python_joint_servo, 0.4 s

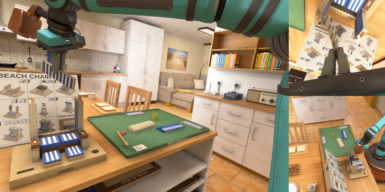R joints -63 2 85 -17 71 5, 437 588 1107, 42 20 -89, -81 53 -26, 7. Base. Camera -127 427 1136, 95 -24 -18, -22 -97 9
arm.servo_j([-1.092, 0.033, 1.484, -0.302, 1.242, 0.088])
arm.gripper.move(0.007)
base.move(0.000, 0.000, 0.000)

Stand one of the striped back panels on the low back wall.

arm.servo_j([-1.069, 0.075, 1.467, -0.246, 1.276, -0.690])
arm.gripper.move(0.000)
